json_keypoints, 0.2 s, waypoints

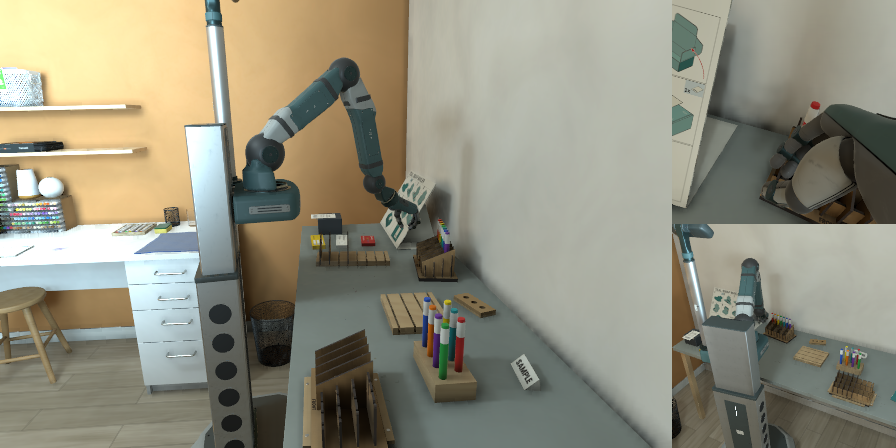R 561 150 135, 15 44 -89, 95 -32 0, 15, tips 15 32 125, 22 62 125, 4 62 125. Base. Camera 12 -1239 534, 19 95 -26, 98 -21 -2
{"arm": {"points": [543.1, 97.4, 241.2, 544.6, 155.6, 134.9, 577.6, 144.6, 135.0], "thumb": [14.9, 32.0, 124.6], "index": [21.5, 61.9, 125.1], "middle": [4.5, 61.7, 125.0]}, "base": [0.0, 0.0, 0.000]}

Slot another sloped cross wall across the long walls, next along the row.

{"arm": {"points": [543.2, 97.6, 241.4, 544.7, 155.8, 135.0, 577.5, 144.8, 135.1], "thumb": [15.0, 31.9, 124.6], "middle": [4.5, 61.8, 124.9]}, "base": [-15.7, -0.1, 0.010]}
